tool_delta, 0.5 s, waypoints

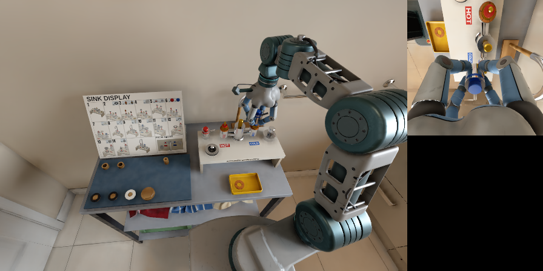R 202 476 486, 0 100 0, 64 0 77, 29, tips 0 -23 157, 23 0 158, 0 24 157, -24 0 157. Base. Head -5 50. Camera 726, 0 77 64, 100 0 0

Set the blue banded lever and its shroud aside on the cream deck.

R492435560500500499485t500527484i458501469m500459472r542500471 B500500500 E501499
